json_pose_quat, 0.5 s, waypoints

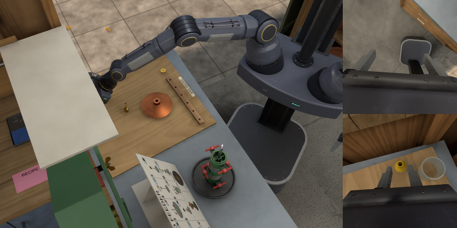R 603 -697 69, 50 -44 -74, -66 -75 0, 36. L 423 280 301, 0 0 -100, 0 -100 0, 110. Base. Camera 1114 30 1306, -45 -27 -85, -53 85 0
{"right": {"position": [0.603, -0.697, 0.069], "rotation": [0.126, 0.874, -0.330, 0.335], "gripper": 0.036}, "left": {"position": [0.423, 0.280, 0.301], "rotation": [0.001, -1.000, 0.000, 0.001], "gripper": 0.110}, "base": [0.000, 0.000, 0.000]}

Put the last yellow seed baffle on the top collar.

{"right": {"position": [0.623, -0.716, 0.038], "rotation": [0.126, 0.873, -0.331, 0.334]}}
